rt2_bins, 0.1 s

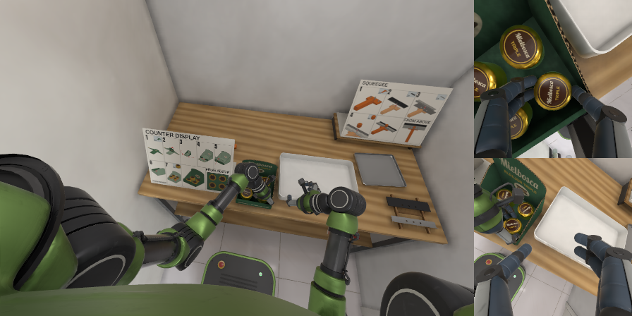R 434 -170 201, 60 11 -80, 55 -78 30, 66, tips 0 -43 146, 12 41 146, -12 41 147. L 458 -43 36, 21 -17 -96, -63 -78 0, 52, tips 0 36 145, 12 -33 147, -12 -34 147. Base. Head 12 58. Camera 100 13 922, 52 11 -85, 21 -98 0

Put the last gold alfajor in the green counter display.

0 128 128 128 128 128 128 120 128 128 128 128 128 128 128 128 128 128 128 128 128 128 128 144 128 129 128 128 127 128 128 127 128 128 128 128 128 128
